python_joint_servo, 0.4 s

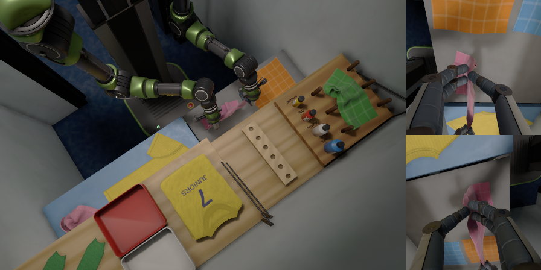R joints -49 7 95 146 78 56, 434 92 146, 2 0 -100, -99 12 -2, 0, tips 0 -14 143, 12 -1 145, -12 2 144. L joints 13 -12 116 12 -64 163, 449 286 149, 2 0 -100, 100 -5 2, 0, tips 0 -2 143, 12 -17 146, -12 -16 145. Torso joints 679. Base. Camera 664 -109 1376, -16 10 -98, 57 82 0
right.servo_j([-0.858, 0.118, 1.665, 2.549, 1.366, 0.974])
right.gripper.move(0.000)
right.move_thumb(0.000, -0.014, 0.143)
right.move_index(0.012, -0.001, 0.145)
right.move_middle(-0.012, 0.002, 0.144)
left.servo_j([0.232, -0.209, 2.020, 0.206, -1.118, 2.839])
left.gripper.move(0.000)
left.move_thumb(0.000, -0.002, 0.143)
left.move_index(0.012, -0.017, 0.146)
left.move_middle(-0.012, -0.016, 0.145)
torso.move(0.679)
base.move(0.000, 0.000, 0.000)

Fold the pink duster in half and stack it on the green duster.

right.servo_j([-0.826, 0.154, 1.506, 2.486, 1.214, 1.037])
right.move_thumb(0.000, -0.004, 0.139)
right.move_index(0.012, -0.011, 0.140)
right.move_middle(-0.012, -0.006, 0.140)
left.servo_j([0.217, -0.161, 1.863, 0.225, -0.955, 2.818])
left.move_thumb(0.000, -0.013, 0.137)
left.move_index(0.012, -0.005, 0.142)
left.move_middle(-0.012, -0.007, 0.143)
